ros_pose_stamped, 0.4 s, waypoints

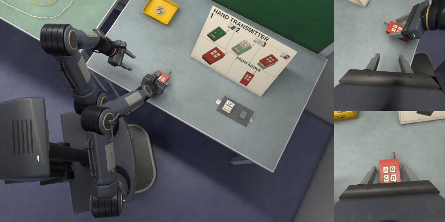R 381 323 30, 48 49 -73, 71 -71 -2, 74. L 251 407 108, 53 -25 -81, -42 -91 0, 55. Base. Camera 308 -131 1348, 5 21 -98, 98 -21 0
right_pose: {position: {x: 0.3811, y: 0.3228, z: 0.0296}, orientation: {x: -0.860, y: -0.352, z: -0.337, w: 0.148}}
right_gripper: {position: 0.0744}
left_pose: {position: {x: 0.2506, y: 0.4067, z: 0.1077}, orientation: {x: 0.929, y: -0.207, z: 0.298, w: 0.068}}
left_gripper: {position: 0.0549}
base: {forward: 0.0000, left: 0.0000, turn_left: 0.000}

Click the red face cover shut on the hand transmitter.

right_pose: {position: {x: 0.3565, y: 0.2786, z: 0.0882}, orientation: {x: -0.860, y: -0.352, z: -0.337, w: 0.148}}
left_pose: {position: {x: 0.2507, y: 0.4065, z: 0.1078}, orientation: {x: 0.929, y: -0.207, z: 0.298, w: 0.068}}
base: {forward: 0.0001, left: 0.0001, turn_left: 0.000}
